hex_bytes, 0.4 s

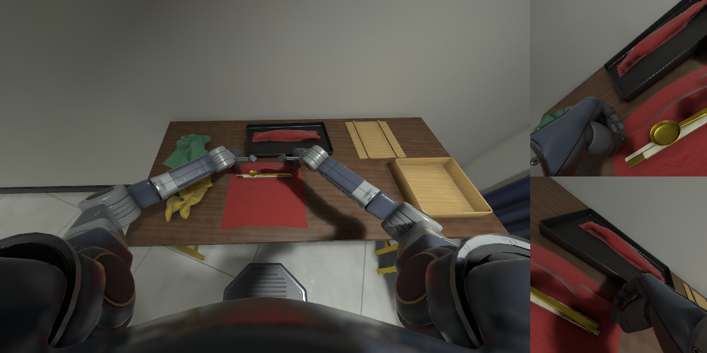R 138 660 478, -5 100 2, 0 -2 100, 2, tips 16 41 122, 21 58 124, 4 60 124, -12 57 121, -27 60 110. L -122 660 476, 5 100 2, 0 2 -100, 2, tips 16 -41 122, 21 -57 124, 4 -60 124, -12 -57 122, -28 -59 110. Base. Head 0 57. Camera 674, 0 84 54, 100 0 0

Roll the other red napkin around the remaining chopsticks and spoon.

8067FB7CE800800800FFF7F782C7F78007DB7F48017DB7F48007DF8007F47E18007FF8067CA800800800FF87F57F4803800800800800800800800800800800800800800800800800800
